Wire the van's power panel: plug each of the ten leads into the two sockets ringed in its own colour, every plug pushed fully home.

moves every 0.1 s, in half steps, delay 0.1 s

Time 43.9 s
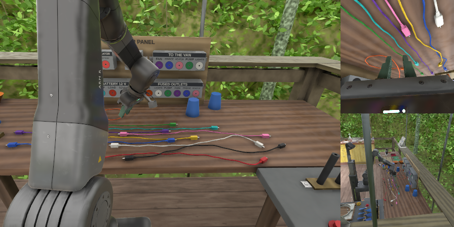C529 R454597413451585521461500408025e465479340

R500534472500462498500
R499532478500462498500
R498524488500464500500
R499518492500472500500
R501510494500484500500
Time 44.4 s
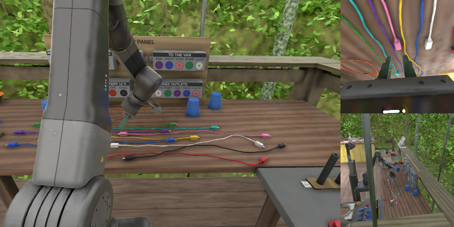C529 R453605408447585503494500400025e466484349

hold
hold
hold
R498508500500498500496
R496516497500494500500
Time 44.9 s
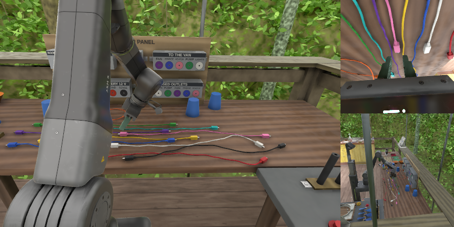C529 R453607408447585501499500400025e466485350

R496526497500494500500
R496530497500494500500
R498524498
R500514498
R500508498
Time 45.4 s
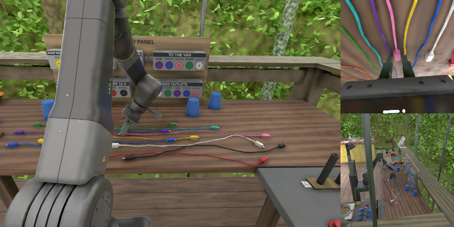C529 R453613408447585498503500400021e466488355

R500508498
hold
hold
R498498498500500500480
hold
hold
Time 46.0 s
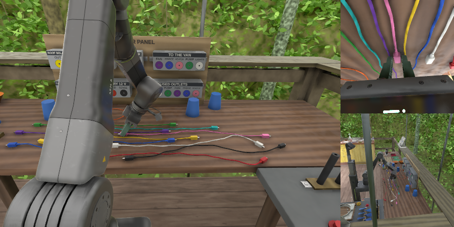C529 R453614407447585498503500400021e466488356

hold
hold
hold
R506484501
R513468506500502500500
R528458516500512500500
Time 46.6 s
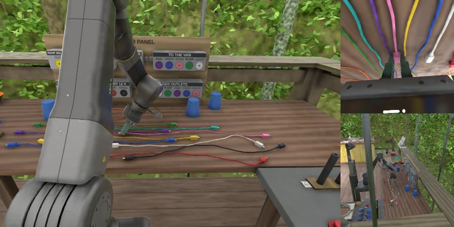C529 R455610409447585499502500400013e467487354

R543456524500522500500
R558456532500530500500
R568460537500534500500
R571464540500536498500
R571466540500536498500
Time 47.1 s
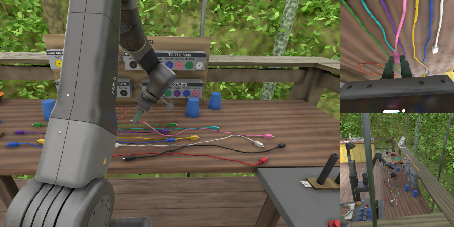C529 R470600417448585512476499403013e473484349

R571468540502536500500
R573470540502538500500
R575472540500538500500
R575472542500536498500
R575476542500536498500
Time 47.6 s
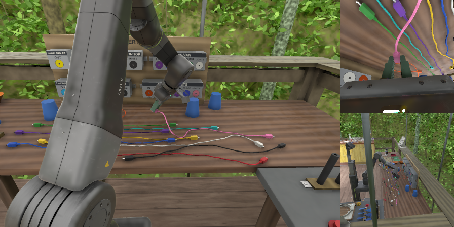C529 R490593428456585529445500417013e480484347

R575478542500538500500
R577480540500538500500
R577482542502536498500
R575484542502536498500
R577488542500538500500
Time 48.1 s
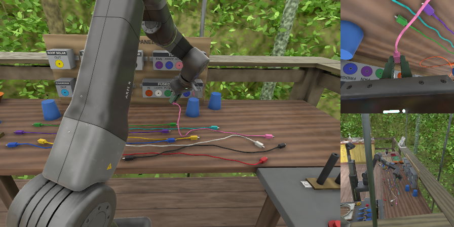C529 R513588441470585543418500443013e485487349

R577492544500538500500
R577496546500538498500
R574500550500536498500
R570504550500536498500
R562508551502538498500
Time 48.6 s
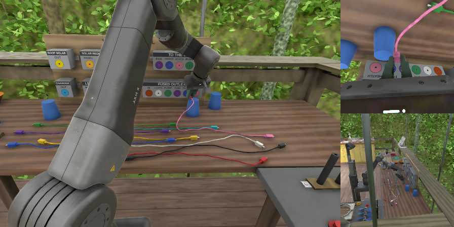C529 R531588453484585550404500471013e491494357

R550510547502538498500
R533512541502532500500
R516510532500526500500
R506504517500516498500
hold
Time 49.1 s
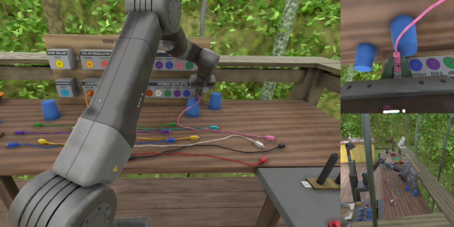C529 R539591463498585552400500497013e492500363

hold
hold
hold
R496500512
R495502526
R494502529
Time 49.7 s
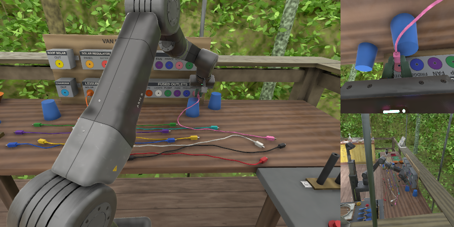C529 R539591465499585553400500497013e492502365

R495500524
R496498518
R498496516
R498498514
R498500518502500500500
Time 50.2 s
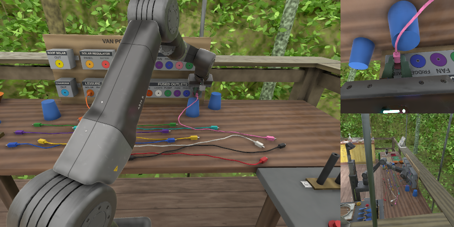C529 R539592471499585552400500497013e492505368

R499500520504500501500
R499502522506500501500
R499502522
hold
hold
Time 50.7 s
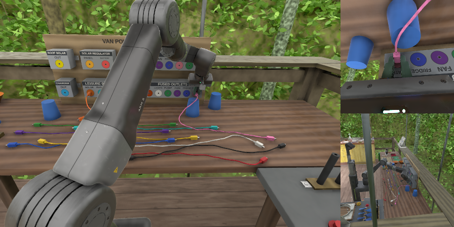C529 R539592472497585552400499496013e493507369

R499500508
R500498502502500498511
R500498500
hold
hold
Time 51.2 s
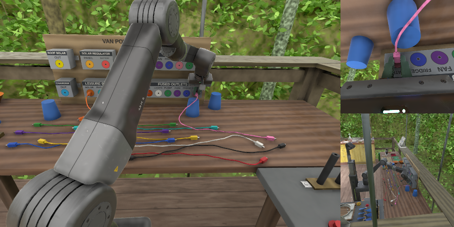C529 R539592473498585552400500496024e493506369

R498496498
R499488490
R500480484500502500500
R501468476500512500500
R500462472500522500500
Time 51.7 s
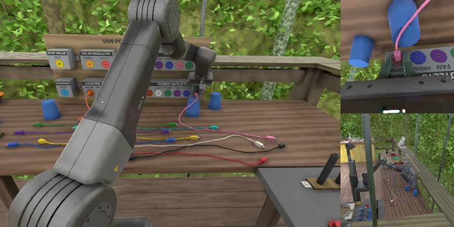C529 R539588470500585553400500500024e492503366

R493460465500530500500
R487462460500534500500
R477470459500536498500
R469480458500538498500
R465490457500538500500
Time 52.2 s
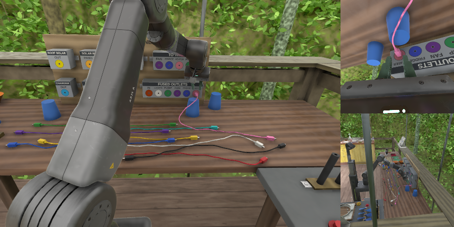C529 R535580460516585550405500531024e483492357

R465498457500538500500
R463508457500538500500
R463514459500538500500
R463518459500538500500
R465520461500538500500
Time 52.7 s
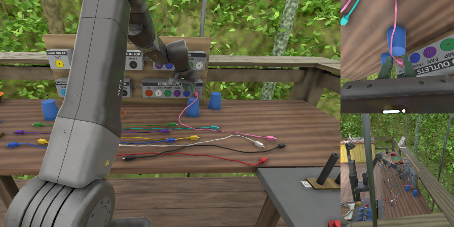C529 R526582449533585542421500561024e474487352

R465524461500538500500
R467528461500538500500
R467528461502538500500
R467530463500538500500
R467532463500538500500
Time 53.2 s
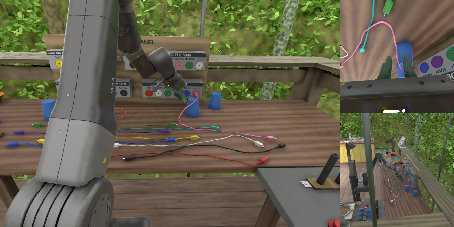C529 R517590440545585528446500584024e469486352

R469536464500538500500
R470538466500538500500
R472540468500538500500
R477540473500538500500
R483538478500536500500
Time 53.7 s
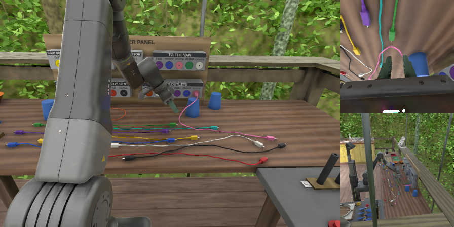C529 R509601431552585511479500598024e464490358

R490530485500532500500
R493522489500526500500
R497512494500516500500
hold
hold
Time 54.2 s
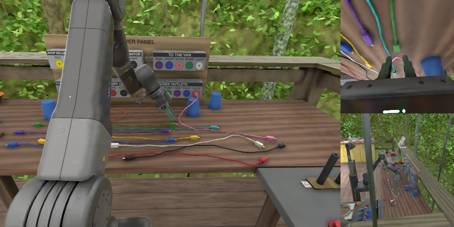C529 R508606429554584501498500600024e463494363

hold
hold
hold
R502498498
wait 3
R500508498
R500518498500498500500
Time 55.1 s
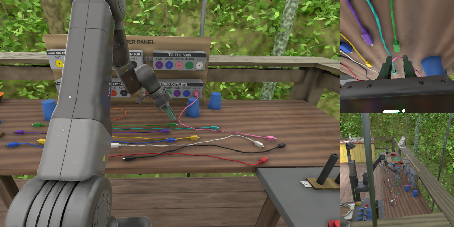C529 R508606429554584501498500600024e463494363

R500530498
R500534500502498500500
R500526500
R500514498
R498510498
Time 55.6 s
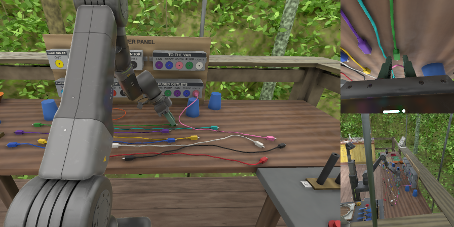C529 R508613429553585502496500600024e463497367

R498508498
hold
R500500498
R500498498500500500476
hold
hold
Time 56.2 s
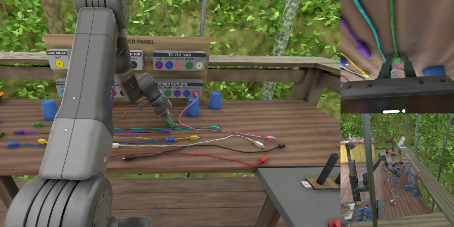C529 R508615429553585502496500600024e463498368

hold
hold
hold
R500492498
R500484500500498500500
R500476502500490500500
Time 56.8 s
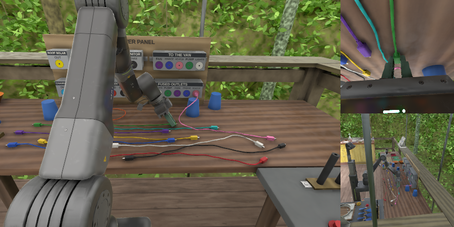C529 R508613429553585502496500600014e463497367

R499470504500480500500
R499466506500470500500
R497462510500464500500
R496464512500464500500
R496464514502464500500
